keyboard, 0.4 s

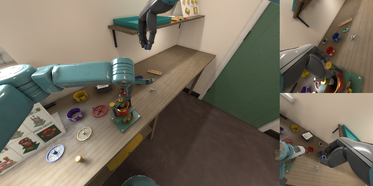R 27 117 370, 0 100 0, -50 0 87, 10, tips 15 35 125, 24 60 125, 6 59 125. L -61 347 346, 0 100 1, 25 1 -97, 37, tips 14 -20 125, 24 -72 125, 6 -72 126. Base. Head 0 45. Camera 522, 0 71 71, 100 0 0

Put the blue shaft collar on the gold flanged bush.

R> x10 L> x11 thumb 2 -6 0 index 0 4 0 middle 0 5 0
